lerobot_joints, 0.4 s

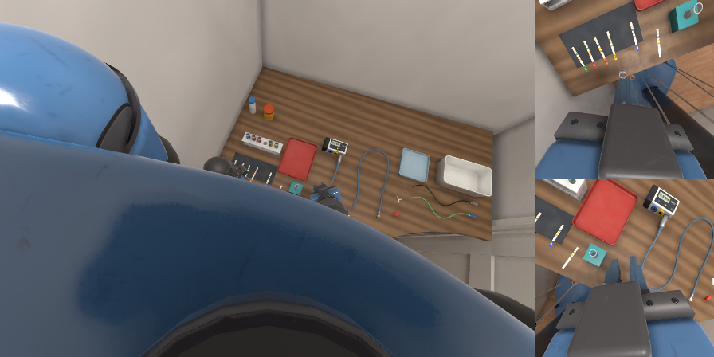R joints -36 -30 128 -11 -62 -8, 347 -68 164, 57 21 -79, 63 -73 26, 20. L joints 9 -40 140 9 -87 -34, 244 208 165, 24 -11 -97, -43 -90 0, 0. Torso joints 800. Camera 76 23 897, 28 14 -95, 44 -90 0
{"right_j1.pos": -35.9, "right_j2.pos": -29.7, "right_j3.pos": 128.1, "right_j4.pos": -10.8, "right_j5.pos": -62.3, "right_j6.pos": -8.0, "right_grip.pos": 21, "left_j1.pos": 9.1, "left_j2.pos": -40.3, "left_j3.pos": 139.9, "left_j4.pos": 8.6, "left_j5.pos": -87.1, "left_j6.pos": -33.8, "left_grip.pos": 0, "t1.pos": 800.2}

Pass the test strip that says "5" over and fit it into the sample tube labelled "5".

{"right_j1.pos": -35.9, "right_j2.pos": -29.7, "right_j3.pos": 128.1, "right_j4.pos": -10.8, "right_j5.pos": -62.3, "right_j6.pos": -7.9, "right_grip.pos": 21, "left_j1.pos": 7.9, "left_j2.pos": -40.2, "left_j3.pos": 136.1, "left_j4.pos": 7.9, "left_j5.pos": -83.4, "left_j6.pos": -33.3, "left_grip.pos": 0, "t1.pos": 800.2}
